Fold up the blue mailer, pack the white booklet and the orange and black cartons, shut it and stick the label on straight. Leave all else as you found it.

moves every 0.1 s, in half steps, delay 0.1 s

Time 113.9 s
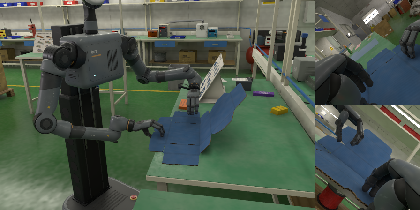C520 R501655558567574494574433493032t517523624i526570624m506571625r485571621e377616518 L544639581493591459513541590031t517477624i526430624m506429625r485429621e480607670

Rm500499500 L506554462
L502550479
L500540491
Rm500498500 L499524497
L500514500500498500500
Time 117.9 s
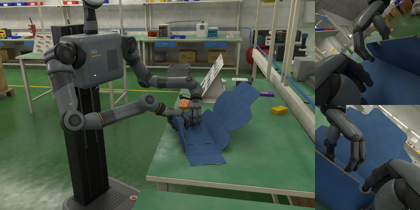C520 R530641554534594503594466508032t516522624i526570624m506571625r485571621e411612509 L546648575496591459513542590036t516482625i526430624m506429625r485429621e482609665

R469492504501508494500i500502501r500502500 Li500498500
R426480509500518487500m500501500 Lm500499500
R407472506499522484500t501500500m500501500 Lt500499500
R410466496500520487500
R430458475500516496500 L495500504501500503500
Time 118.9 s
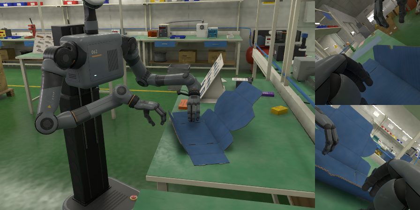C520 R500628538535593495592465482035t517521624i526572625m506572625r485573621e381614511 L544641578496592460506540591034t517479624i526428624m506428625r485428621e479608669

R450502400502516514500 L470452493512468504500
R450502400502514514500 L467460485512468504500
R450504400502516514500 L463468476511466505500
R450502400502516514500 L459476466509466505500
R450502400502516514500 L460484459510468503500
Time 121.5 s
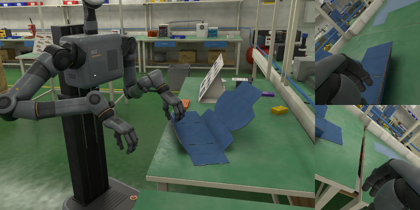C520 R470629483508599494588490454035t517521624i526572625m506572625r485573621e354589494 L519629551508599494428510569034t517479624i526428625m506428625r485428621e461621643

B495500526
L501498503 B493500543
R500498504 L500498504 B491500556
R503500504 B489499565
B488499570
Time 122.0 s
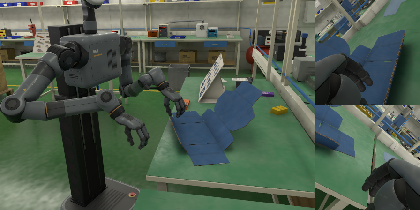C520 R485630496509599495594490469035t517521624i526572625m506572625r485573621e369589489 L521629571509600496418510556034t517479624i526428624m506428625r485428621e449621653

L499500502 B488499570
B488499567
B489499561
B491499550
B494500536
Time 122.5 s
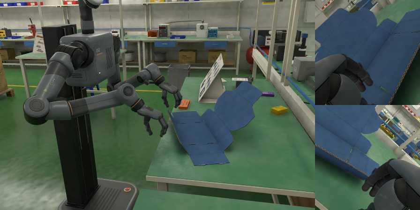C520 R501629520510599498599490492035t517521624i526572625m506572625r485573621e390589484 L519629602510599498407510535034t517479624i526428624m506428625r485428621e429621663

R499500497 L501500498 B497500520
L500500496
R499500497
hold
hold
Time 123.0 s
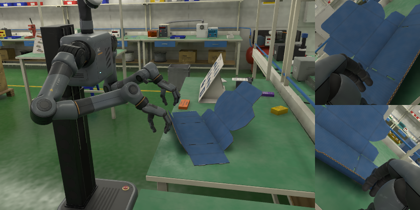C520 R503629523510599498599490496035t517521624i526572625m506572625r485573621e394589484 L518629605510599498406510531034t517479624i526428624m506428625r485428621e426621664

hold
hold
R542504488500486500500t500502500i500498500m500498500r500498500 L501504489500486500500t500499500i500501500m500501500r500501500e509500496
R585506478500470500500 L502508479500470500500t500496499e521502490
R602508471500466500500 L505512473500466500500t501492498i500503499m500503499e526502489
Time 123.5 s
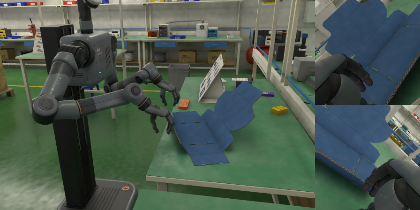C520 R512630521510599499599490506032t517522624i526571625m506571625r485571621e401587482 L518630603510599499403510521032t517477624i526428624m506429625r485428621e428621663

R598510471500468500500 L506516476500468500500t500499500i500501500m500501500e529500492
R573522481501476498500 L503528486500476500500t500502501e522498505
R543536491501486498500 L503542495500486500500m500499500e509498509
R521552498 L505554498
R512556499 L506556501
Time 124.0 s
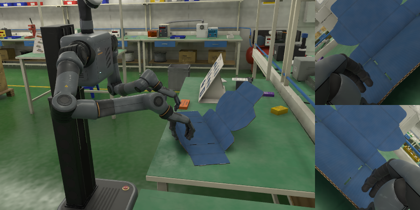C520 R528637517510600501596490525031t517523624i526570625m506570625r485571621e415585480 L519637600510599502401510503031t517477624i526429624m506430625r485429621e433621663

R505538498 L504536500
L500512500
hold
hold
hold
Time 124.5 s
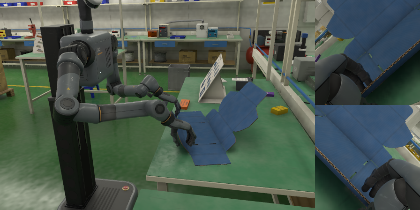C520 R529643517510599501596490525031t517523624i526570625m506570625r485571621e416589482 L520644600510599501401510503031t517477624i526429624m506429624r485429621e431621664

hold
L503500499
R499500502
hold
hold
hold
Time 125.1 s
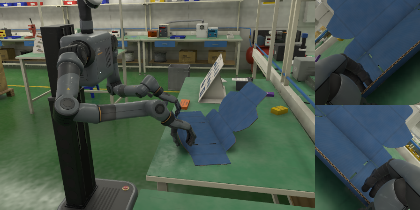C520 R529644517510599501596490525031t517523624i526570625m506570625r485571621e416589483 L520644600510599501401510503031t517477624i526429624m506429624r485429621e431621664

Rt500506500i499493500m500495500r500495500 Lt500494500i500504500m500505500r500505500
hold
Rt500506500i499493500m500495500r500494500 Lt500494500i500504500m500505500r500505500
Rt500505500i499492500m500495500r500494500 Lt500495500i500504500m500505500r500505500
Rt500505500i499493500m500495500r500494500 Lt500495500i500505500m500505500r500505500
Rt500505500i499492499m500495500r501494500 Lt500495500i500505500m500505500r500505500
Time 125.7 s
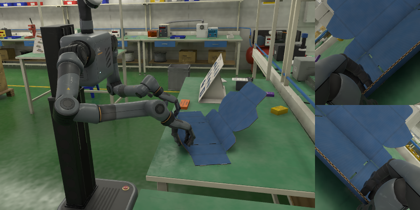C520 R529644517510599501596490525015t517531624i525560626m506563625r486563621e416589483 L520644600510599501401510503018t517469624i525434625m506436625r486436621e431621664

Rt500506500i499492499m500495500r501494500 Lt500495500i500505500m500505500r500506500
Rt500500499i500497499m500495500r501494500 Lt500495500i500499500m500505500r500505500
Rm500494500r501494500 Lt500495500m500505500r501506500
Rm500494500r500495500 Lt500494500i500498500m500503500r501506500
Rt500502500i500497499m500499500r500496500 Lt500494498i500505499m500502499r500503500
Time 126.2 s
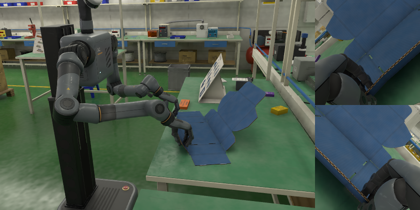C520 R529643517510599501596490525008t517532624i524557625m506555625r487554621e416589483 L520644600510599501401510503007t517463624i525436625m506442625r487444621e431621664

Rt501512497i499492497m500499498r500496499 Lt502484493i499511497m500505497
Rt502522493i499486495m500497497 Lt503476488i499516495m500508495
Rt503527488i499483492m500494496 Lt503477488i499515494m500509495
Rt503523490i499482492 Lt503479490m500509496
Ri498481491m500494497 L500502500
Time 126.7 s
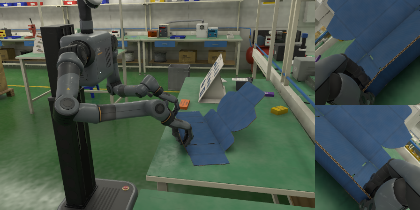C520 R529643517511599501596489524000t517539622i524555625m506553623r487549621e416589483 L520643600511599501401511503000t517457622i525440624m506443624r487446621e431621664

Ri498481492r500499500 Li499514495
Lm500509496
hold
R503502499498490504500 L502502501500508504500
R507500499497476510500r500496498 L509500500500524509500
R513500500497468514500 L513498500500534513500
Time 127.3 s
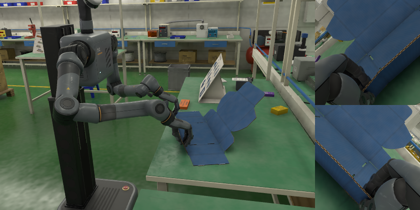C520 R529643517509600501595491529000t517538622i524555625m506552623r487549621e419586481 L520643600509600501401509507000t517457622i525440624m506443624r487446621e433620666

R515500501497464514500 L513498500499536515500
R513500502497462514500m500495498r500499500 L514500498500538513500
R511502501498462513500 L513500497500538513500
R510500503497462510500 L509500496499540511500
R509500505499462506500 L509500496499540506500
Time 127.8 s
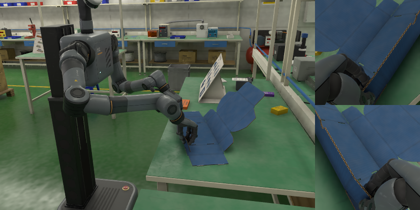C520 R533642517498600500581501559000t518538622i524555625m506551623r488546620e431578480 L524642600498600500408498539000t518457622i525440624m506445624r487446621e442618672

R508500506501460503500 L509500496499540502500
R506500505501460503500 L507498495497540501500t501480491i499516494
R506498505501460503500t501522491i498480491m500497499 L507498495497540501500
R508498506502460501500 L510498494497540501500
R510496507502460501500 L510496494497540501500
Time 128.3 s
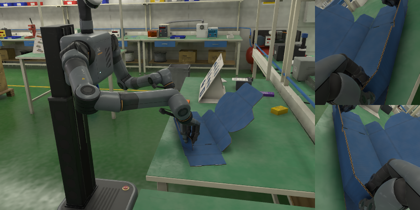C520 R534641519496600500557503582000t518539622i524555625m506551623r488546620e439578482 L526642599496600500426498567000t518457622i525440624m506445623r487446621e449615677

R510494507500460500500 L510494494498540499500
R509494509500462500500t500520491i498479490m500496497 L512494495498538499500
R508496511502462501500 L511494492499538502500
R508496511502460501500 L511496492499540502500t500482492i499517493
R508496511500460500500 L512496490498540499500
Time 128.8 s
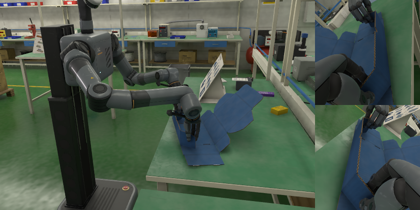C520 R537640521497600500524501597000t518540622i524556625m506551623r487546620e449578488 L528641597496600500455499589000t518456622i525439625m506445623r487446621e459609681

R505498512500462500500 L509498491498540499500
R503498511502462501500 L507498490500540500500
R503498511502460501500 L506498488500538500500
R504498513500460500500 L506498488498538499500
R502498514499460502500 L505498489497540501500
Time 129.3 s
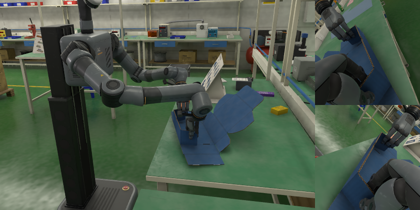C520 R538640524497600501488499599000t518540622i524556625m506551623r487546620e460577497 L531640594496600500490500599000t518456622i525439625m506445623r487446621e469604679

R500498513499462502500 L504498488499540502500
R501498512500462500500 L503498486500540500500
R500500513500460500500 L502500487498540499500
R498500513500460500500 L502500487498540499500
R498500513500462500500t500519492 L500502487500540500500t499483492i499518492
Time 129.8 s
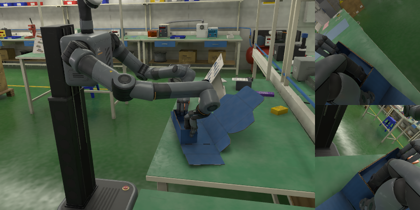C520 R539639528496600500453498588000t518540622i524556625m506551623r487546620e470574507 L532640590496600499526502597000t518456622i525439625m506445623r487446621e479599673

R496502512500462500500 L498502486500540500500
R494502512502460501500 L497502487500540500500
R494502512502460501500 L497502487500540500500
R494502512500460500500 L497502489500540500500
R494502512500460500500 L495502488500540500500
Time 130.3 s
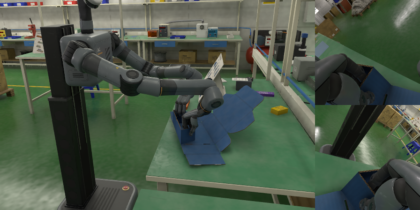C520 R537640532496600500423497563000t518540622i524556625m506551623r487546620e476572518 L532640586496600499561503579000t518456622i525439624m506445623r487446621e488593663

R493504510500460500500 L495502488500540500500
R491504509500460500500 L492504489500542500500
R491504509500460500500e504494509 L492504489499542497500
R492502507500470500500e505490503 L495502493501532498500t499485493i499518493m500506497
R496502503500486500500e502494501 L497502496502516501500
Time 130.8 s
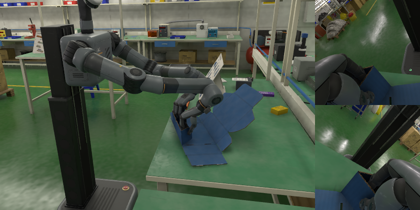C520 R535640535496600500405497532000t518540622i524556626m506551622r487546620e478571521 L530641583496600499585504553000t518455621i525438625m506446623r487446621e492589653

Rt499518492i498477489
L499500502i498520492
hold
R499498497498506499500 L500498504501494498500
R500496496498520495500 L501498507500478496500
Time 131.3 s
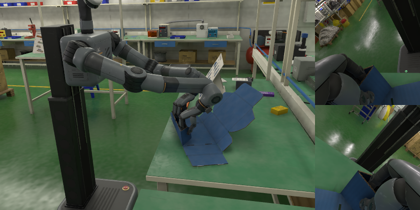C520 R535640535496600500405496530000t518540622i524556626m506551622r487546620e478571521 L530641583496600499587504550000t518455621i525438625m506446623r487446621e492589653

R502496492499532493500 L500496509501468494500
R500496491501536494500 L499496511504464493500
R500496491500536496500 L499496511503464495500
R497496492500538496500 L499496511501464494500
R495496493500538496500 L496496512500466496500
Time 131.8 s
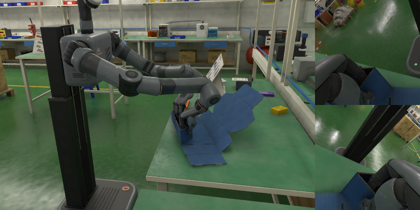C520 R536639534502600500418501557000t517540622i524555625m506551622r487547620e472573510 L530640585502600500568499574000t517456622i525440624m506445624r487446621e486594664

R488498494499538497500t500518493r500497499 L493498514501468498500
R484498496501538498500e465504450 L490498515500470500500
R482498495503538499500e461506453 L489498517500472500500
R479498496502538501500e458510456 L487498516498474499500
R474500498502538501500i498480490m500496498r500499499 L485498517497474501500
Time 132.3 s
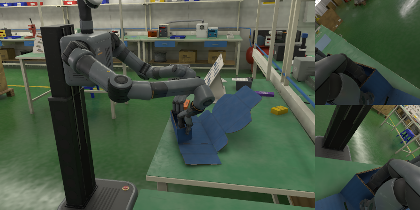C520 R532639533504600500443502582000t517539622i524554625m506551622r487547621e462575498 L528639589504600501543497590000t517457622i525441624m506445624r487446621e479599674

R468500501502538501500 L482498518499476502500
R461500502502538501500 L479500519500478500500
R458500503501536498500r500495497 L477500519500480500500
R456500502500536500500 L476498521500482500500
R455500504502538501500 L474498520499482502500
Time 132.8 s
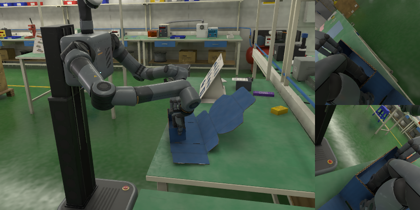C520 R524639533504600499471502596000t516538622i524553625m506551623r487548621e449577488 L524639593504600500525499597000t516457622i525442624m506444624r487446621e472602680

R454502506503538499500 L474500520499482502500
R450502506503536499500 L472500519500484500500i499515493m500508496r500504498
R442500508502536501500 L468500519500488500500
R436500510502536501500 L467500521498490499500
R435502512502536501500e429466472 L466500523497490501500
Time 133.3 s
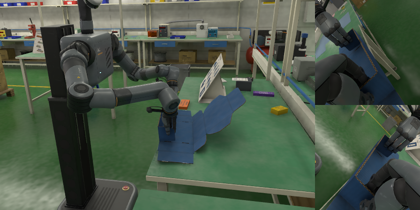C520 R511638535504600499506501600000t516538622i524553624m506551623r487548620e430575478 L516639598504600500509499600000t516458622i524443623m506445624r487446621e462604688

R435502514500536500500t502519492i499482491r500494497 L466502523499488502500
R433502513500536500500 L465502520500488500500
R447502511503528499500 L472500515500492500500t502483493i499513494r500504498
hold
R497500501 L499500502
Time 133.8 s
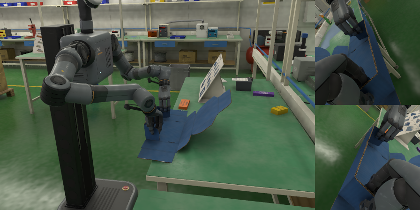C520 R493639538504600499538500592000t516538622i524552624m506551622r487548621e411565472 L507639604504600499500501600000t516458622i524444623m506445624r487446621e450604695

hold
hold
Rt502518493i499485493m500497499 L498500499t503484494i499511495m500507497
Rt501508497i499493497m500499499r500497499 Lt501493498i500505498m500503499r500502499
Rt500499500i500501500m500501500r500501500 Lt499500500i500499500m500499500r500499500
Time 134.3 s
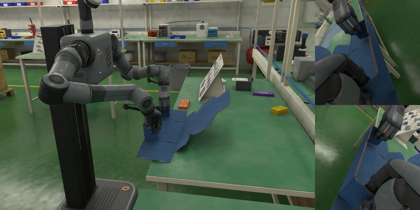C520 R494638538504600499538500592000t516537622i524552624m506551623r487548621e411565472 L507639604504600499500501600000t516459622i524444623m506445624r487446621e450604695

Lt500501500
Rt500499500i500502500m500502500r500502500 Lt500501500i500498500m500498500r500498500
Rt500499500i500502500m500503500r500503500 Lt500502500i500498500m500498500r500497500
Rt500497500i500504500m500504500r500504500 Lt500503499i500496500m500496500r500496500
Rt500489500i501512500m500512501r499512500 Lt500513500i501489501m500490500r499489500
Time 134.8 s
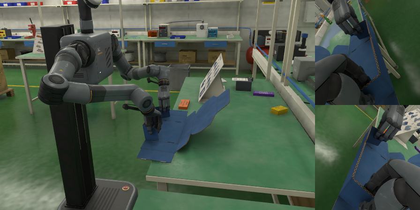C520 R494639538504600499538500592004t516535623i524555624m506554622r487551621e411565472 L507639604504600499500501600004t516462623i525441623m506442624r487443621e450604695

Rt500485500i502517500m500516501r498521500 Lt501518500i502483501m500488500r499485500
Rt500482501i502519501m500519502r498524500 Lt501519501i502482501m500487500r498482500
Rt500489500i501513500m500514501 Lt501513501i501489501m500488501r499487500
Rt500495500 Li500497501
Rm500504500 Li500501500
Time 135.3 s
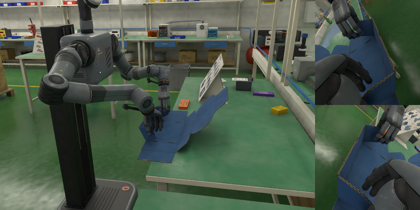C520 R494639538504600499538500592042t516516623i526576625m506575624r485576621e412565472 L507639604504600499500501600041t517482623i526421625m506426624r485424621e450604695

Ri500501500 Lm500498500
hold
hold
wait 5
R499490502 L500490500
R499476502500502500500 L500474500
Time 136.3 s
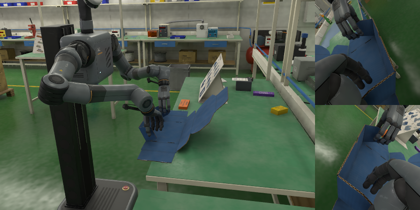C520 R494638538504600499538500592046t516516623i526578625m506578624r485578621e411564472 L507638604504600499499501600046t517485624i526422625m506422625r485421621e450604695

R499450502 L498450499e512498499
R499428502502502501500 L496428500499498502500
R501440503 L496440498
R499474502 L498474499
hold
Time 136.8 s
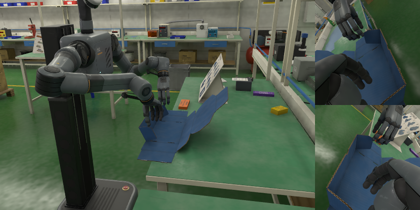C520 R494625538504600499540499592046t516516623i526578625m506578624r485578621e411557471 L506626604503600499498501600046t517485624i526422625m506422625r485421621e454603695

hold
R506502476503486495500t501499500i500501500m500501500r500501500 L514502516497514496500t500501500i500499500m500499500
R511502452504472488500t501498500i500502500r500502500 L530502533492528489500t500502500i500498500m500498500r500498500
R514502442506466485500m500501500 L538502540490532488500
R516502443506464483500 L536502539489532490500m500499500r500499500
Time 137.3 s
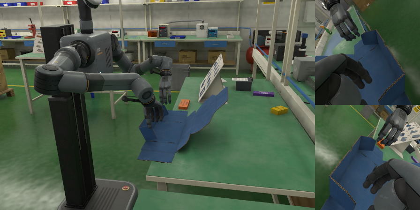C520 R495625532509600502527495596048t517514623i527579625m506579624r484580621e410555471 L511626608508600494512505599048t517486624i526421625m506420625r484420621e454601697

R516504443506464483500 L536502539490534488500
R514504442506466485500 L536502539490534488500
R513504444506466485500 L536502539490532488500
R516502443506466485500 L539502538488532487500
R521504450506464485500 L538504535490532488500
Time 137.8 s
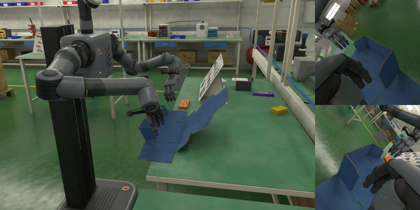C520 R500626515523596515490487599050t517514623i527580625m506580624r484580621e410562471 L522626619515597479546512588050t517486624i527420625m506420625r484420621e458597699

R527508460504464484500 L538504531490532488500
R540512475504466484500 L541506517490532488500
R549512487506466485500 L544510502489532490500
R555514494506466485500 L546514490489534490500
R557516498504468484500 L548514482490534488500
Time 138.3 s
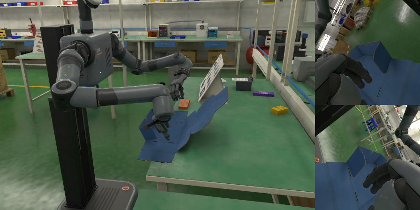C520 R509629509529591528459485590050t517514623i527580625m506580624r484580621e421571475 L532628622515593466569515571050t517486624i527420625m506420625r484420621e466595695

R556516500504468484500 L546512481490532488500
R555514499506466485500 L546512481490532488500
R554516501506468485500 L546514481490532488500
R552524504505472487500 L547514479491530486500
R540536514502482492500 L543516477490528488500
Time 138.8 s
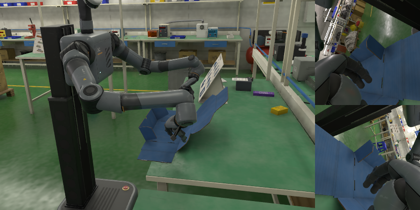C520 R525633510531585543432489572050t517514623i527580625m506580624r484580621e442578484 L545632616512587452589513545050t517486624i527420625m506420625r484420621e481592682

R529544522500492496500 L537522476491524491500
R522552527e532510530 L524534474496516494500
R520552526 L514544469500508496500
R511532517 L508550466
R504510506 L506550467
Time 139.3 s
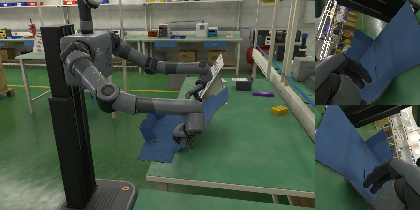C520 R532646516531584545427490568050t517514623i527580625m506580624r484580621e456581495 L552642608508584446595509529050t517486624i527420625m506420625r484420621e491588665

L501530480
L501508494
hold
L499500502
hold
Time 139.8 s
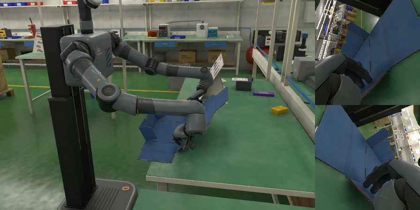C520 R532646516531584545427490568050t517514623i527580625m506580624r484580621e455581495 L552646605509584446595509529050t517486624i527420625m506420625r484420621e492588662

hold
Rt500503500i500497500m500498500r500497500 Lt500497500i500503500m500503500r500503500
Rt500506500i500495500m500495500r500495500 Lt500495500i500505500m500505500r500505500
Lt500495500m500505500
Ri500495500m500495500r500495500 Lt500495500i500505500m500505500r500505500
Rt500503500i500495500m500495500r500496500 Lt500496500i500505500m500505500r500505500
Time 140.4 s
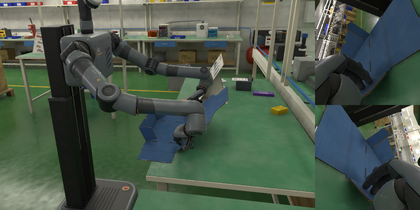C520 R532646516531584545427490568041t517518623i526576625m506576624r485576621e455581495 L552646605509584446595509529042t517483624i526424625m506424625r485424621e492588662

Rt500503500i500495500r500496500 Lt500496500i500505500m500505500r500505500
Ri500495500m500495500r500496500 Lt500496500i500505500m500505500r500505500
Rt500503500i500495500m500495500r500496500 Lt500496500i500505500m500505500r500505500
Rt499503500i500495500r500496500 Lt500495500i500505500m500505500r500505500
Rt499503500i500495500m500495500r500496500 Lt500495500i500505500m500505500r500505500
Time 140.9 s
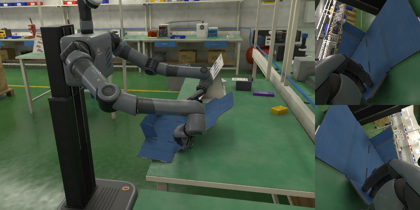C520 R532646516531584545427490568029t517522623i525568625m506568624r485569621e455581495 L552646605509584446595509529027t517476624i525432625m506432625r486432621e492588662

Rt500503500i500495500m500495500r500496500 Lt500495500i500505500m500505500r500505500
Rt500504500i500495500m500495500r500496500 Lt500495500i500505500m500505500r500505500
Rt500504500i500495500m500495500r500496500 Lt500500499i500500499m500506500r500505500
Rt500499500i500499500m500495500r500496500 Lt500493498i500504499m500502499r500505500
Rt501505499i500497499m500499499r501493500 Lt501482495i499509497m500505497
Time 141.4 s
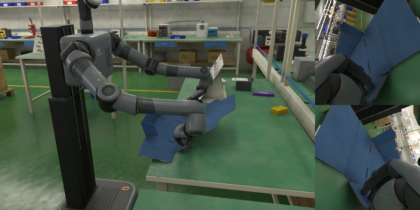C520 R532646516531584545427490568020t517525624i525563625m506561625r486563621e455581495 L552646605509584446595509529020t517474624i525436624m506438626r486440621e492588662

Rt502516496i499491497m500497498
Rt501513497i500494498m500498498 Lt502482495i499510497
Rt501509498i500495498m500498499 Lt502483495m500506498
Rt501508498i500494498m500497499 Lt502483495i499510497
Rt501509498m500496499 Lt503483494i499511496m500508497
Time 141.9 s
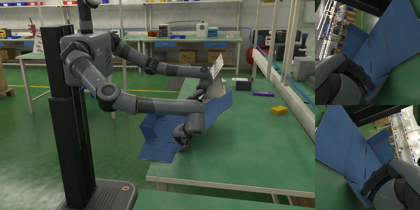C520 R532645516531584545427490568017t516529623i525561624m506562624r487557621e456581495 L552645606508584446595509529016t516469623i525437624m506437625r486442621e492588662

Rt501510498i499493498 Lt503482494
Rt502511497 Lt503481494i499512496
Rt502512497i499492498 Lt503480494m500509497
R502504501498500499500t502513496m500495498 Lt503479493i499513496
R499504502 L501504498
